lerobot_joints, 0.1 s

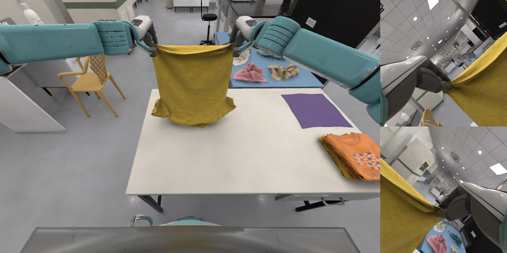R joints 87 38 -78 89 24 -46 62, 692 -162 1221, 61 11 -79, 77 14 62, 0, tips 16 37 125, 21 51 126, 9 51 126. L joints 107 35 -106 89 23 -42 87, 691 139 1223, 61 -10 -78, -77 14 -62, 0, tips 16 -39 126, 22 -52 126, 2 -48 124. Torso joints 397. Base. Head 0 52. Camera 116 0 1447, 62 0 -79, 0 -100 0
{"right_j1.pos": 87.0, "right_j2.pos": 38.3, "right_j3.pos": -77.5, "right_j4.pos": 89.3, "right_j5.pos": 24.5, "right_j6.pos": -45.7, "right_j7.pos": 62.5, "right_grip.pos": 0, "right_thumb_x.pos": 15.8, "right_thumb_y.pos": 36.5, "right_thumb_z.pos": 125.3, "right_index_x.pos": 21.0, "right_index_y.pos": 50.9, "right_index_z.pos": 125.8, "right_middle_x.pos": 8.6, "right_middle_y.pos": 51.4, "right_middle_z.pos": 125.7, "left_j1.pos": 106.7, "left_j2.pos": 34.6, "left_j3.pos": -106.5, "left_j4.pos": 89.4, "left_j5.pos": 22.9, "left_j6.pos": -42.1, "left_j7.pos": 86.7, "left_grip.pos": 0, "left_thumb_x.pos": 15.8, "left_thumb_y.pos": -38.7, "left_thumb_z.pos": 125.6, "left_index_x.pos": 22.2, "left_index_y.pos": -51.9, "left_index_z.pos": 126.2, "left_middle_x.pos": 2.1, "left_middle_y.pos": -47.9, "left_middle_z.pos": 124.4, "t1.pos": 397.0, "forward.pos": 0.0, "left.pos": 0.0, "turn_left.pos": 0.0, "pan.pos": 0.0, "tilt.pos": 51.9}

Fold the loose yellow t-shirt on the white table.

{"right_j1.pos": 89.5, "right_j2.pos": 34.6, "right_j3.pos": -78.0, "right_j4.pos": 82.0, "right_j5.pos": 22.1, "right_j6.pos": -42.3, "right_j7.pos": 63.5, "right_grip.pos": 0, "right_thumb_x.pos": 19.4, "right_thumb_y.pos": 74.1, "right_thumb_z.pos": 106.4, "right_index_x.pos": 18.5, "right_index_y.pos": 25.5, "right_index_z.pos": 112.8, "right_middle_x.pos": 5.2, "right_middle_y.pos": 39.0, "right_middle_z.pos": 118.8, "left_j1.pos": 106.7, "left_j2.pos": 31.4, "left_j3.pos": -105.0, "left_j4.pos": 81.9, "left_j5.pos": 21.0, "left_j6.pos": -39.4, "left_j7.pos": 86.7, "left_grip.pos": 0, "left_thumb_x.pos": 19.5, "left_thumb_y.pos": -78.0, "left_thumb_z.pos": 105.6, "left_index_x.pos": 17.6, "left_index_y.pos": -25.3, "left_index_z.pos": 112.3, "left_middle_x.pos": 5.3, "left_middle_y.pos": -38.6, "left_middle_z.pos": 119.0, "t1.pos": 397.2, "forward.pos": 0.0, "left.pos": -0.2, "turn_left.pos": 0.0, "pan.pos": -0.1, "tilt.pos": 51.9}
